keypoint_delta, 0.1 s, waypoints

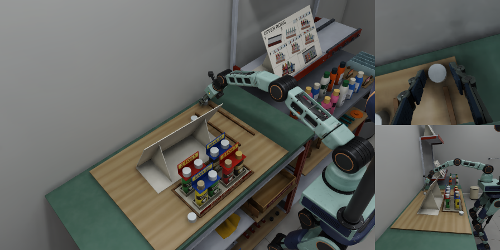R 32 1199 1416, -36 84 40, 75 0 66, 53. Base. Camera 1239, -4 70 71, 100 6 0

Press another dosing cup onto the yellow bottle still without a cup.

R500499500531501525470501471 B500499500
